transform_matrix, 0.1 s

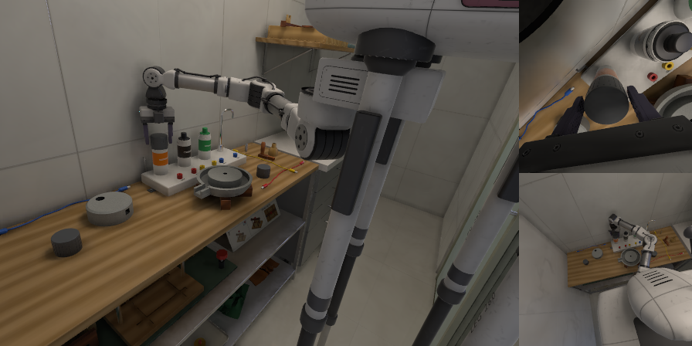R 846 7 972, 0 0 -100, -51 -86 0, 69. Base. Camera 29 607 1325, 47 -77 -43, -82 -56 10
matrix: 0.862 -0.508 0.004 0.846 -0.508 -0.862 0.001 0.007 0.003 -0.003 -1.000 0.972; gripper: 0.069
base: 0.000 0.000 0.000

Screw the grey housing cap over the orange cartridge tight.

matrix: 1.000 -0.009 0.003 0.845 -0.009 -1.000 0.003 0.007 0.003 -0.003 -1.000 0.972
